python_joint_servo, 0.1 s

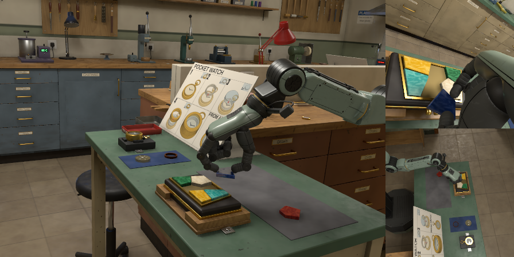R joints 9 16 92 -14 -75 21, 674 -121 75, -1 -1 -100, 86 -51 -1, 15, tips 23 32 129, 23 79 131, 8 54 76, -14 52 67. Torso joints 780. Base. Camera 1174 583 404, -48 -84 -26, -87 49 6
arm.servo_j([0.151, 0.286, 1.610, -0.243, -1.302, 0.369])
arm.gripper.move(0.015)
arm.move_thumb(0.023, 0.032, 0.129)
arm.move_index(0.023, 0.079, 0.131)
arm.move_middle(0.008, 0.054, 0.076)
arm.move_ring(-0.014, 0.052, 0.067)
torso.move(0.780)
base.move(0.000, 0.000, 0.000)

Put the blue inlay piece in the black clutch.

arm.servo_j([0.207, 0.339, 1.504, -0.043, -1.201, 0.075])
arm.gripper.move(0.000)
arm.move_thumb(0.023, 0.037, 0.127)
arm.move_index(0.024, 0.072, 0.128)
